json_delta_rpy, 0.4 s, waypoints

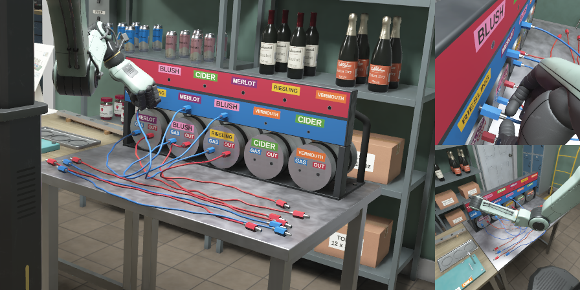R 653 221 159, 46 12 -88, -1 -99 -14, 0, tips 22 42 129, 24 69 131, 8 52 89, -13 49 80. Base. Camera -860 -985 558, 82 51 -25, 54 -84 7

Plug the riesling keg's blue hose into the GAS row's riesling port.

{"arm": {"position": {"x": 2.4, "y": 0.4, "z": 0.2}, "thumb": {"thumb_x": 0.6, "thumb_y": 5.9, "thumb_z": -3.6}, "index": {"index_x": 1.6, "index_y": -7.4, "index_z": -3.6}, "middle": {"middle_x": 0.0, "middle_y": 0.0, "middle_z": -4.0}, "ring": {"ring_x": 0.0, "ring_y": 0.0, "ring_z": -4.0}}, "base": {"forward": 0.1, "left": 0.0, "turn_left": 0.0}}
